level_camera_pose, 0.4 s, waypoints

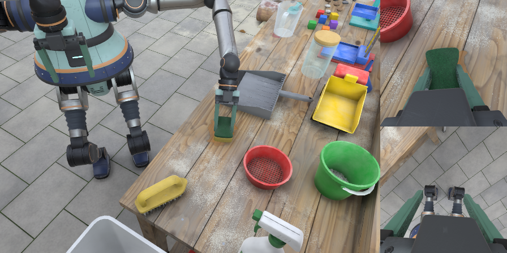R -302 432 559, 0 100 0, -97 0 -25, 80. L 126 710 615, -7 76 -64, -99 -1 11, 45. Camera 731, 1 75 66, 100 -1 0
R424608390500600500403500475080 L531677404493576436401499511045

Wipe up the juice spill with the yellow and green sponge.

R425608390500600500403500475080 L532678402492577437401499511044
